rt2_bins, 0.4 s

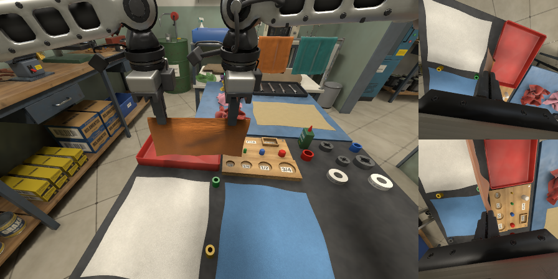R 452 -55 236, 6 0 -100, 100 -3 6, 2. L 457 115 235, 7 -1 -100, 100 -4 7, 2. Base. Head 0 39. Camera 126 0 437, 78 0 -63, 0 -100 0

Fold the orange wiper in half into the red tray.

0 153 150 119 127 114 123 253 157 150 119 128 115 124 255 128 128 128 128 128
